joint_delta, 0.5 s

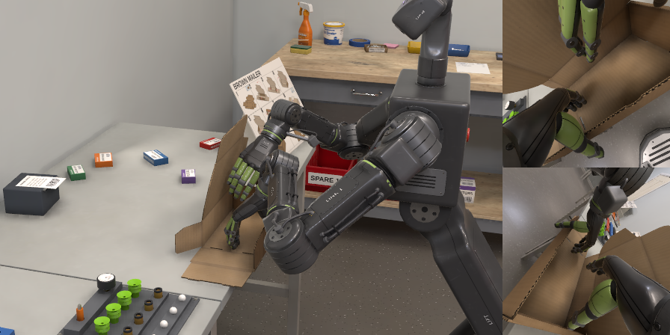R joints 40 29 -42 115 55 -77 -32, 453 -48 951, 36 -2 -93, 11 99 2, 96, tips 15 -12 123, 21 104 125, 4 106 125, -13 107 122, -28 105 102. L joints 47 34 -67 121 32 -97 69, 397 96 876, -19 3 -98, -98 3 19, 89, tips 15 7 124, 20 -97 125, 4 -97 125, -12 -94 122, -27 -95 107. Torso joints 450. Base. Camera -28 1659 1704, 25 -90 -36, -96 -27 1

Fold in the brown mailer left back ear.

R445480460425452592446500t499500500i500502499m500500500r500500500l499500500 L495496495474519501490499t500498500i501499500m500499500r500500500l500500500 B500500500
